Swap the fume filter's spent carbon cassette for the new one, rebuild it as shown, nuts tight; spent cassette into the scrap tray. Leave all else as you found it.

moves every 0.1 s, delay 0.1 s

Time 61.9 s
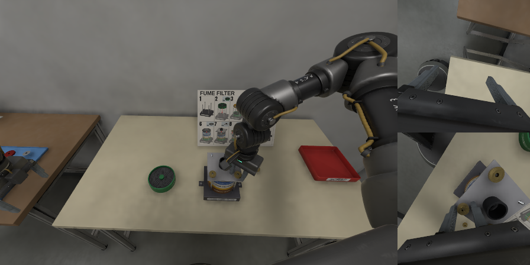C544 R535630328500600500429500571033e588534340 L359630312500600500505500600110e349540257

R500500500500567500500
R501500499499567500500e499500500
R500500500499567500500
R500500500500563500480
R500500500500541500500
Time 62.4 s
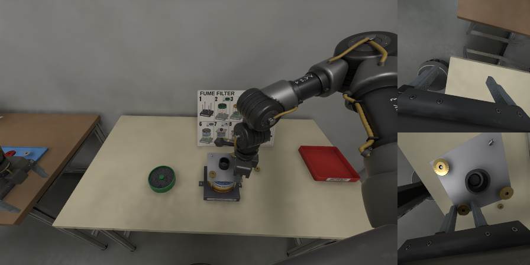C544 R535630328500600500533500594033e588534340 L359631312500600500505500600110e349540257

R500500500500518500500
hold
R501500500500496500500
R501500500500475500500e499496499
R501500500500452500500
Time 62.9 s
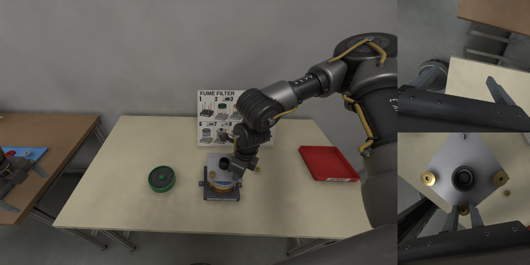C544 R535630328500600500553500585025e588534340 L359631312500600500505500600110e349540257

R501500500500437500500
R501499501500434500500
R501499501500433500500e501500500
R501499501500433500500
R501499501500433500500e498497499
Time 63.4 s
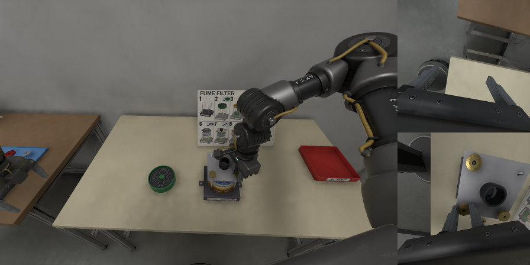C544 R535630328500600500453500588025e588534340 L359631312500600500505500600110e349540257

R501499502501434500500
R500499502501434500500
R500499502501433500500e500499500
R500499502501433500500
R500499502501434500500
